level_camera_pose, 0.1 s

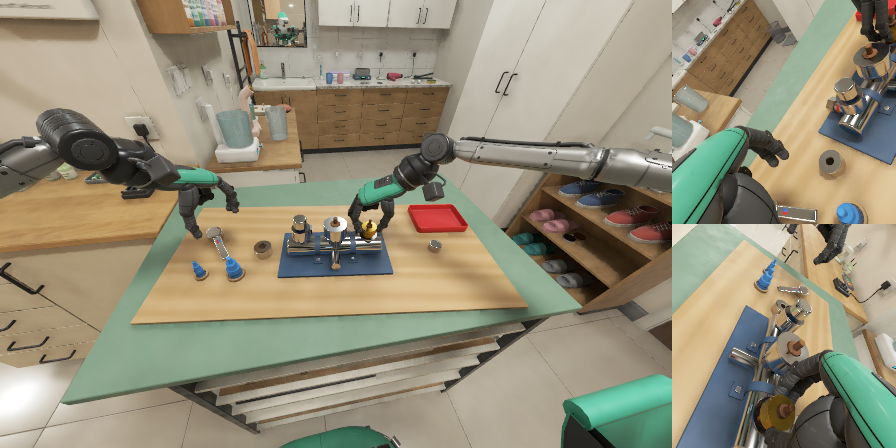R 89 362 399, 1 100 2, -99 1 16, 29, tips 15 25 124, 24 70 125, 6 69 125, -10 42 56, -22 42 51. L -241 301 349, 1 100 0, -41 0 -91, 74, tips 15 -2 124, 24 -91 125, 6 -91 125, -10 -40 66, -21 -40 59. Base. Head -11 36. Camera 1334, 1 67 75, 100 -2 0
R522591350501600502401501516029t500500500i500500500m500500500r500500500l500500500 L440575337501600500459500409074t500500500i500500500m500500500r500500500l500500500 B500500500 E500500

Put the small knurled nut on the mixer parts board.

R522591350500600501405501468015t500517495i499491498m500491497r499500501l501500500
